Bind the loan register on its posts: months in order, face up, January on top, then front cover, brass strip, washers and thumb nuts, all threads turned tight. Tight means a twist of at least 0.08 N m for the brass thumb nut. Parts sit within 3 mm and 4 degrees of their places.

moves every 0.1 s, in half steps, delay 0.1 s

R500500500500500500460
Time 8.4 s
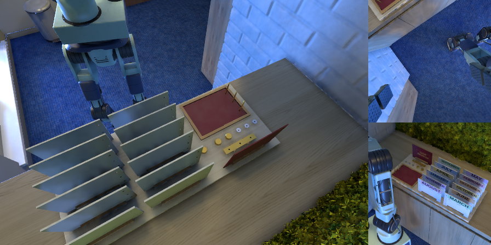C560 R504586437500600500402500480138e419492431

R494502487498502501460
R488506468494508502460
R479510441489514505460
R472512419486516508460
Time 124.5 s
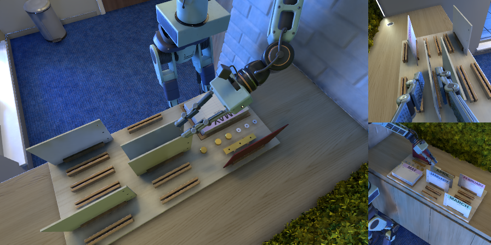C560 R506618313426554461452496587026e565530412

R486518493495500498500
R492510497
R497504497499498498500
hold
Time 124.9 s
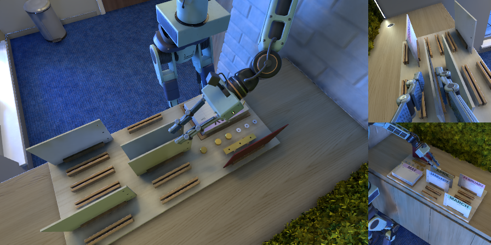C560 R503622311426554459452500588026e567533409

R500498500500500500500
hold
hold
R487510495
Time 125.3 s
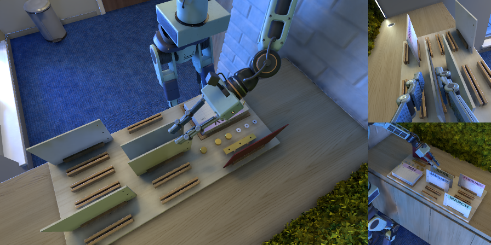C560 R503622311427554459451501587026e566533409

R476520489
R469532483499500498500
R467538484
R475536487
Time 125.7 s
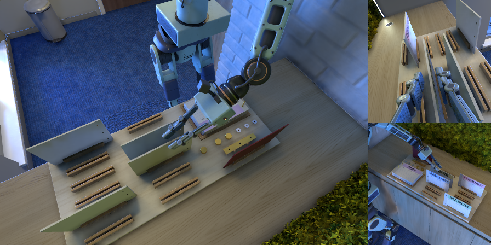C560 R498627308427555459452501588026e566536405

R483528492500500500500
R492514497
hold
hold
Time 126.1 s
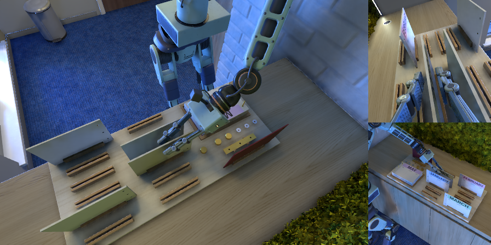C560 R494632306427555459452501588026e566541401

R500500500500500500474
hold
hold
hold
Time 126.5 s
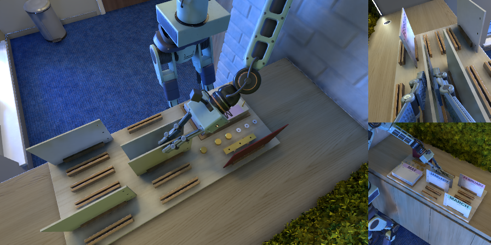C560 R494632306427555459452501588015e566541401

hold
hold
R500496500
R500482500
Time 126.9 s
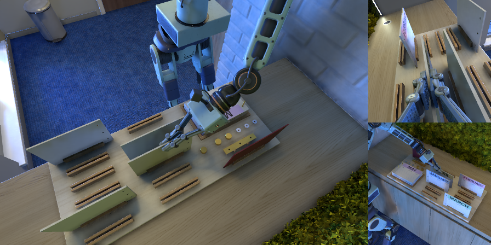C560 R494632306427555459452501588003e566541401

R500464500
R503448501
R509436505501500502500
R520418511506500504500
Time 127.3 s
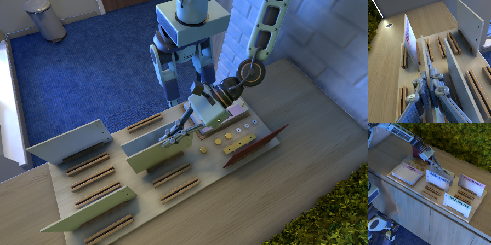C560 R495623307427555459452501588003e564536404

R531404517509500505500
R536398519511500506500e468444542
R537398521512500508500
R541406526517500510500
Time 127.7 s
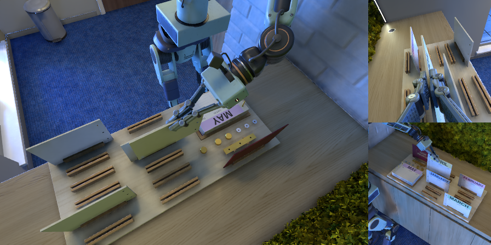C560 R500605310425555462451494587003e558524412

R546422537523502514500
R547458543529502518500
R543496545532500519500
R539520544533500521500
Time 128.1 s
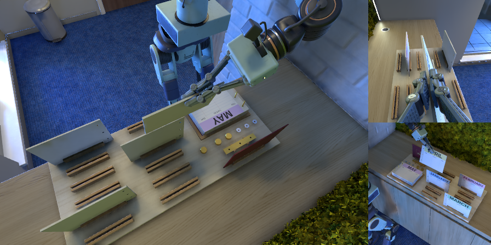C560 R511589319420553473453472584003e556519418

R539528546535500520500
R539530546535502520500
R537530545534502518500
R537532545534500518500
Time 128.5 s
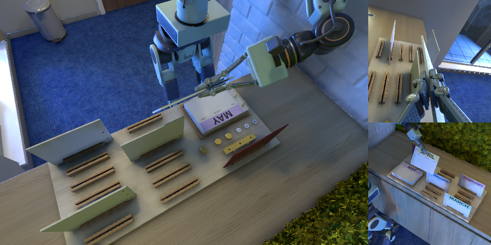C560 R519595329412545486460445573003e563525417

R538532547534500518500
R535530546534500518500
R537530545535500520500
R537528545534502518500
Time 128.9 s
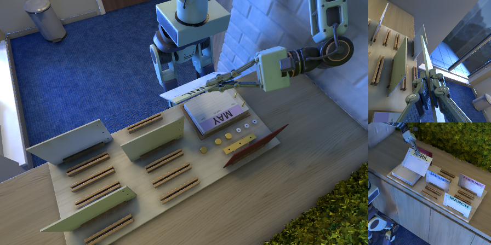C560 R527602339406535496469423556003e570532415

R537530545534502518500
R537532545534500518500
R539536544534500518500
R542552537531500517500
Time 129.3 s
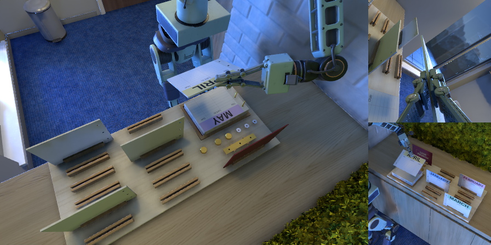C560 R535609349402521503481408535003e578542413

R542572528531500517500
R540588513527500517500
R538600503523502512500
R536600498519500509500
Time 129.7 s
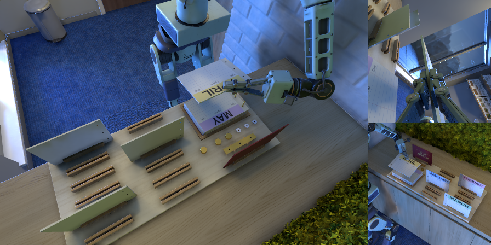C560 R545626354400507507494401514003e586559410

R531590496517500508500
R523568497511500506500
R514542496508500503500
R506520499
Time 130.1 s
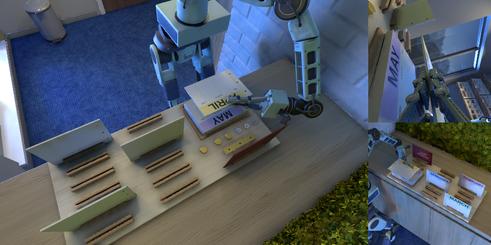C560 R551642354400501508500400503003e588582404

R504512500502498499500
hold
R501502497
R499500498
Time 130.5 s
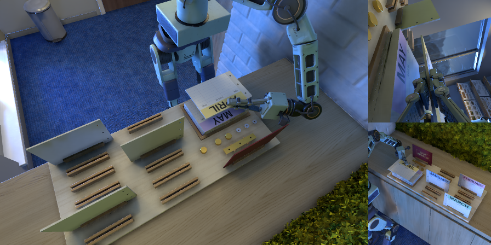C560 R552645354400501507500400501003e588586404

hold
R498500501501500502500
hold
R499500498
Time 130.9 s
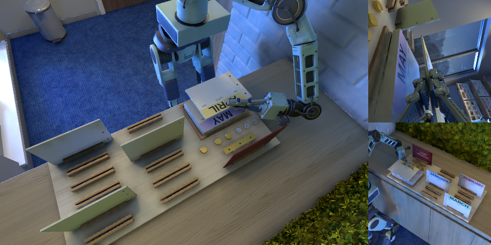C560 R552646354400500507500400501003e588586404

R499502487
R498504475
R496504471
R495504474
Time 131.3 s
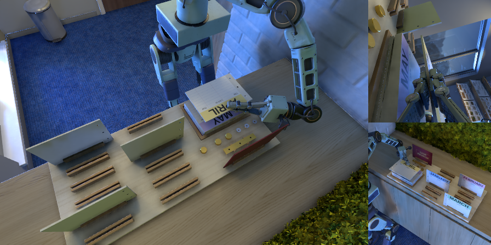C560 R552646350400500507500400501003e587588402

R497504484501500502500
R499506492
R499508498
R500508500
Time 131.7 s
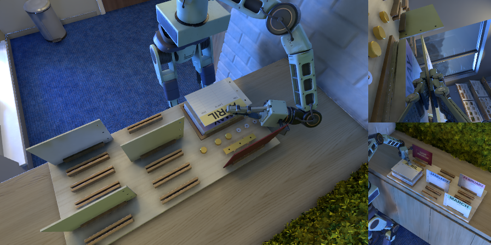C560 R551647347400499507501400501003e585592400

R500510500
R500508500
R500506500
hold
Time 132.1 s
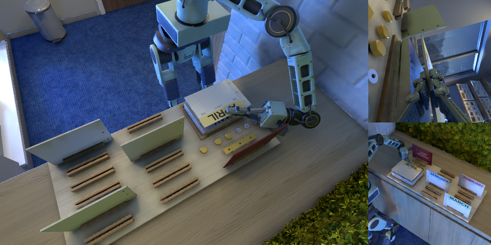C560 R551649347400499507501400501003e585594400

hold
hold
R500502500498500496500
R500504500495500493500
R500504500492500492500
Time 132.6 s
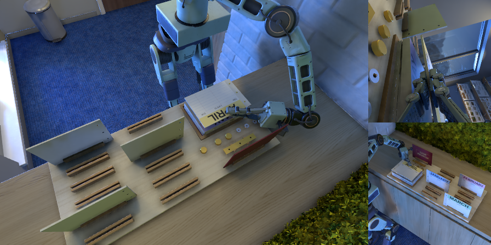C560 R551650347400500507500400501003e585594399

R501504502492500492500
R501504502495500493500
R501502502495500493510
R500500500496500495504
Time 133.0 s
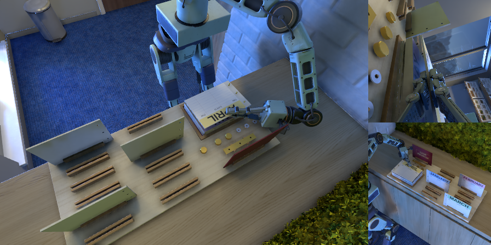C560 R551651347400507507494400507003e585591400

hold
hold
R502500499500498500500
R514500496499494498500
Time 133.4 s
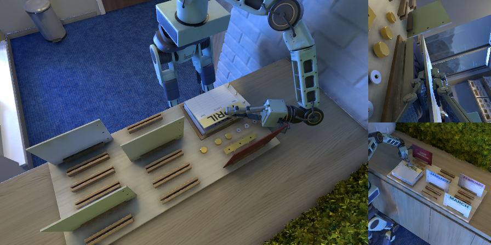C560 R551651347401509507492401508010e585589400

R525500493499492494500
R533502490499490492500
R535502490498488490500
R537496489497486493500
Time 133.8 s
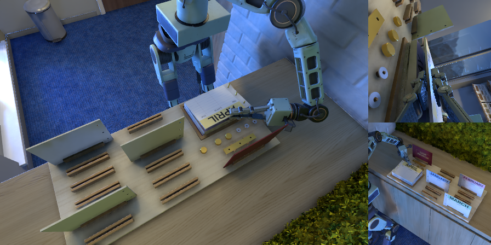C560 R556651346401513501487401509010e587588402

R535484490494488496500
R514458498486494493500
R492430506477500488500
R470416511472504481500
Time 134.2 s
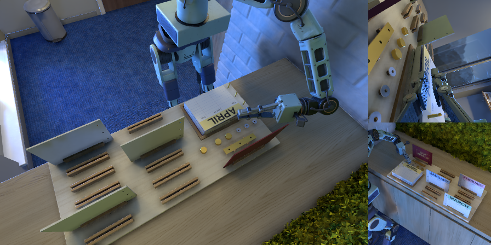C560 R562647344402517493482403513010e589581406

R456414508470504480516e478368529
R435426502468506481500
R419444493469506483500
R406458484471506484500
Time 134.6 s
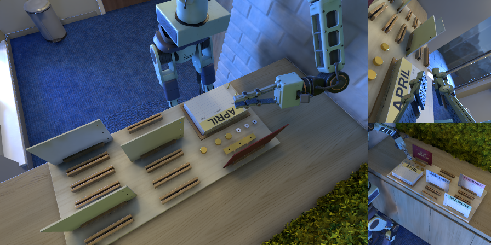C560 R552629346405529490469411534020e585555412

R401468482474504485500
R395472479474504485500
R398472481474504485500
R398474481474504485500
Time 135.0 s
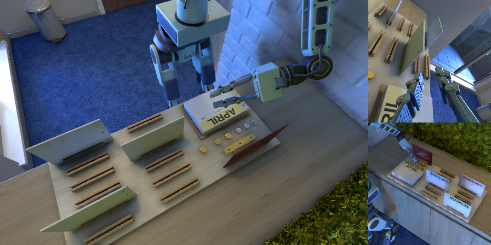C560 R531621341409538486460425553026e576538415

R397472479472504486500
R397472479472504486500
R398472481474504485500
R397472479474504485500
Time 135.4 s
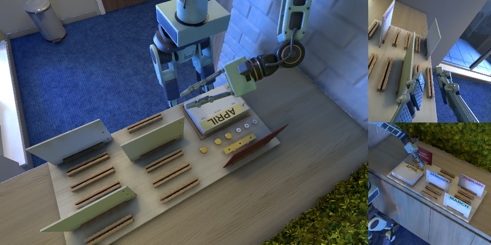C560 R508615337413545481455442568026e567528417

R397472479471504484500
R399472478474502485500
R400474480474502485500
R395486479475504487500
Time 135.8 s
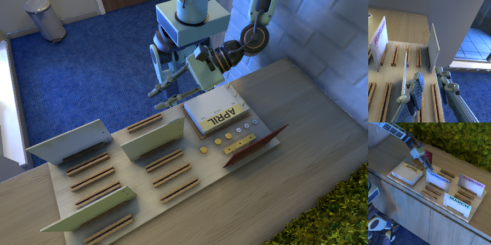C560 R486609332418551473451463579026e557520418

R393498478476504489500
R395512478480502489500
R397526479483502490500e482524447
R402536479483502492500
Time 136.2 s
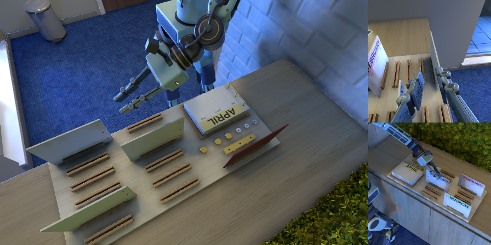C560 R465608328422553467451480585026e550520412

R404542478485500491500
R409542480486500493500
R414540482487502495500
R435532486491500495500
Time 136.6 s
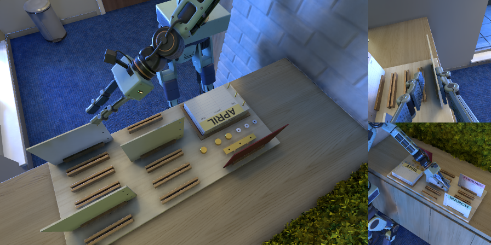C560 R441617323426555462452495587026e549531397

R459520489494500496500
R478508494
R489504496498500501500
hold
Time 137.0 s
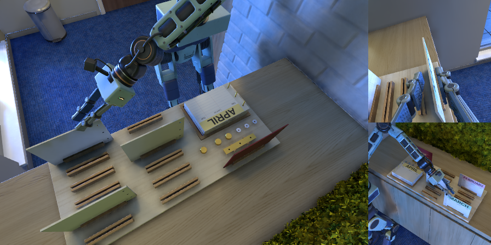C560 R431622320427555460452501588026e547540388

hold
hold
R486508493
R474514485
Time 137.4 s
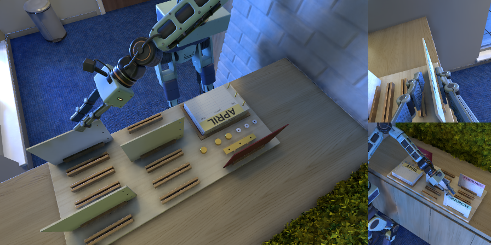C560 R431622320427555459452501588026e548542387

R468528481
R469536483499498503500
R477534486
R485524489
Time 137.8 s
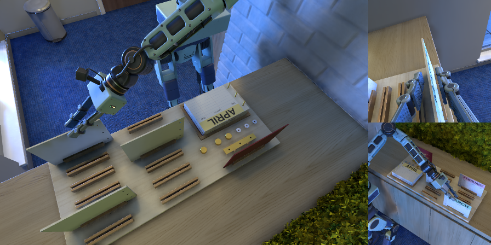C560 R424628316427554459452500588026e544550381

R491512495
R497506499
hold
R500500500500500500474
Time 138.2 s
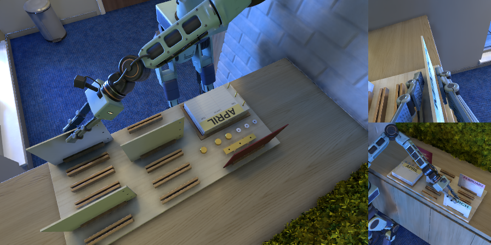C560 R422631315427554459451501587026e544555378

hold
hold
hold
hold
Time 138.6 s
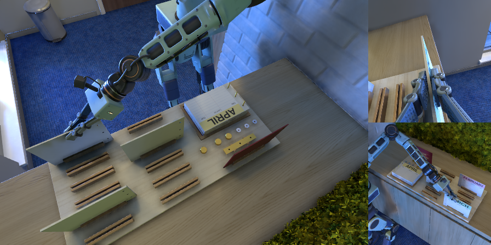C560 R422631315427554459451501587004e544555378

hold
R501496502
R500482500
R500464500
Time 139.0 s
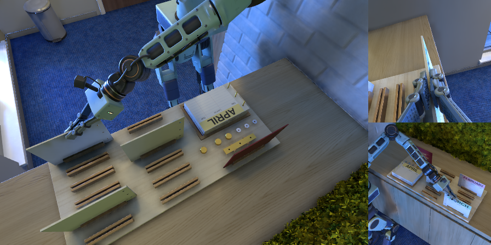C560 R422631315427554459451501587003e544555378

R506450504
R517442510504500500500
R549448523514500507500e484400565
R577458537523500514500e498406577
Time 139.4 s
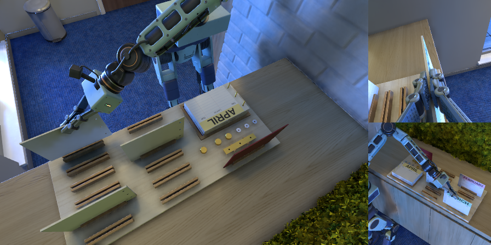C560 R424621316426554460451499587003e540541385

R597470539529500516500e512428573
R606482539531500517500e519450559
R606496535533500516500
R605504531531500517500
